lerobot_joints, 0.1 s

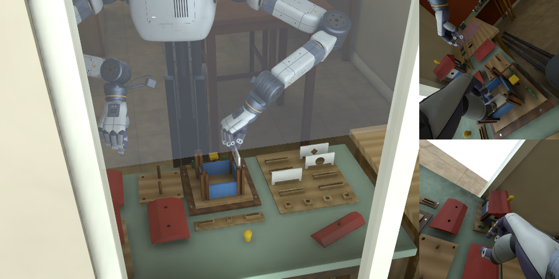R joints 68 38 -87 111 34 -77 78, 548 -107 200, 0 0 -100, 100 0 0, 11, tips 15 28 125, 15 65 125, 6 43 74, -10 40 66, -21 39 59. L joints 48 62 -69 108 89 -50 -46, 459 216 147, 6 4 -100, -20 98 2, 0, tips 18 -39 124, 18 -57 124, 6 -43 75, -10 -40 66, -21 -39 60. Torso joints 831. Base. Camera 1729 257 1066, -81 -8 -57, -6 100 -4
{"right_j1.pos": 68.2, "right_j2.pos": 38.5, "right_j3.pos": -86.5, "right_j4.pos": 110.9, "right_j5.pos": 34.4, "right_j6.pos": -76.8, "right_j7.pos": 78.0, "right_grip.pos": 12, "right_thumb_x.pos": 15.4, "right_thumb_y.pos": 28.1, "right_thumb_z.pos": 124.6, "right_index_x.pos": 15.1, "right_index_y.pos": 65.1, "right_index_z.pos": 125.4, "right_middle_x.pos": 6.4, "right_middle_y.pos": 43.4, "right_middle_z.pos": 73.7, "right_ring_x.pos": -9.6, "right_ring_y.pos": 40.1, "right_ring_z.pos": 65.8, "right_little_x.pos": -21.1, "right_little_y.pos": 38.5, "right_little_z.pos": 59.4, "left_j1.pos": 47.5, "left_j2.pos": 62.4, "left_j3.pos": -68.8, "left_j4.pos": 107.7, "left_j5.pos": 89.1, "left_j6.pos": -49.7, "left_j7.pos": -45.9, "left_grip.pos": 0, "left_thumb_x.pos": 18.1, "left_thumb_y.pos": -39.0, "left_thumb_z.pos": 123.6, "left_index_x.pos": 18.0, "left_index_y.pos": -56.6, "left_index_z.pos": 123.8, "left_middle_x.pos": 6.4, "left_middle_y.pos": -43.2, "left_middle_z.pos": 74.6, "left_ring_x.pos": -10.0, "left_ring_y.pos": -39.9, "left_ring_z.pos": 66.0, "left_little_x.pos": -21.3, "left_little_y.pos": -39.0, "left_little_z.pos": 59.6, "t1.pos": 831.0, "forward.pos": 0.0, "left.pos": 0.0, "turn_left.pos": 0.0}

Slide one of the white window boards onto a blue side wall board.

{"right_j1.pos": 68.2, "right_j2.pos": 38.5, "right_j3.pos": -86.5, "right_j4.pos": 110.8, "right_j5.pos": 34.4, "right_j6.pos": -76.8, "right_j7.pos": 78.0, "right_grip.pos": 11, "right_thumb_x.pos": 15.3, "right_thumb_y.pos": 28.2, "right_thumb_z.pos": 124.6, "right_index_x.pos": 15.3, "right_index_y.pos": 64.9, "right_index_z.pos": 125.4, "right_middle_x.pos": 6.3, "right_middle_y.pos": 43.5, "right_middle_z.pos": 73.4, "right_ring_x.pos": -9.6, "right_ring_y.pos": 40.1, "right_ring_z.pos": 65.9, "right_little_x.pos": -20.6, "right_little_y.pos": 38.6, "right_little_z.pos": 58.6, "left_j1.pos": 47.1, "left_j2.pos": 62.2, "left_j3.pos": -69.0, "left_j4.pos": 107.3, "left_j5.pos": 88.8, "left_j6.pos": -49.2, "left_j7.pos": -46.2, "left_grip.pos": 0, "left_thumb_x.pos": 18.8, "left_thumb_y.pos": -42.9, "left_thumb_z.pos": 122.5, "left_index_x.pos": 18.0, "left_index_y.pos": -52.9, "left_index_z.pos": 122.9, "left_middle_x.pos": 6.4, "left_middle_y.pos": -43.2, "left_middle_z.pos": 74.7, "left_ring_x.pos": -10.0, "left_ring_y.pos": -40.0, "left_ring_z.pos": 65.3, "left_little_x.pos": -21.0, "left_little_y.pos": -39.0, "left_little_z.pos": 59.8, "t1.pos": 831.0, "forward.pos": 0.0, "left.pos": 0.0, "turn_left.pos": 0.0}
